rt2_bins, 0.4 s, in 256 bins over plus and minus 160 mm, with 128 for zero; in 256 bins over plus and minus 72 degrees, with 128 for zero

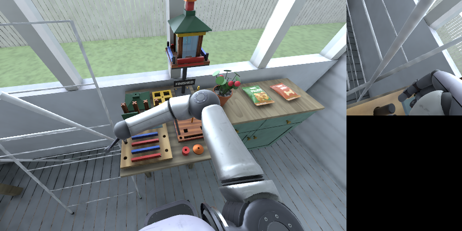R 495 138 873, 0 0 -100, 90 43 0, 14, tips 12 21 105, 13 58 105, 5 36 62, -8 34 56. Base. Head -15 51. Camera 124 -21 1440, 61 -17 -78, -27 -96 0

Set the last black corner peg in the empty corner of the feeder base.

0 128 128 117 128 128 128 212 128 128 128 128 128 128 128 128 128 128 128 128 128 128 128 128 128
